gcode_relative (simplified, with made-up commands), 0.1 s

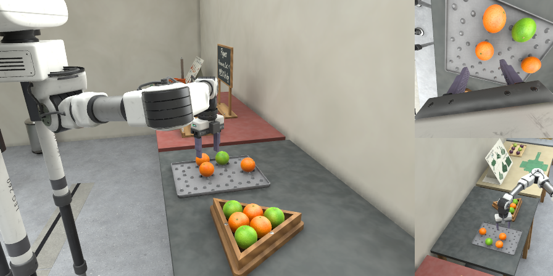R 642 110 911, 0 -1 -100, 83 55 0, 69. Base. Camera 516 -804 1325, 13 92 -37, 99 -14 -2

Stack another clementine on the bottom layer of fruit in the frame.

G91 G1 X-0.7 Y2.0 Z-1.9
